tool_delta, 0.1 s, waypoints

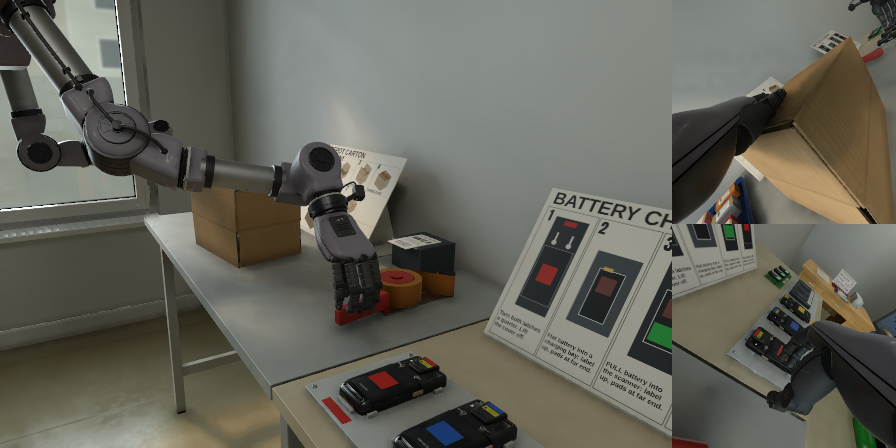R 33 318 717, 1 100 2, 50 1 -86, 46, tips 15 16 124, 23 77 125, 5 77 125, -14 78 122, -35 78 109. L -342 288 1390, 44 89 -8, -88 45 17, 30, tips 57 -104 74, 30 -143 97, 5 -154 101, -20 -145 97, -44 -122 85. Base. Camera 434, 0 26 96, 100 -1 0

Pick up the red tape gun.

R499500500501500499499t500501500i500500500r500500500l500499500 L501492512498503506498t499500500i499504504m500502502r500503503l500500499 B496485526
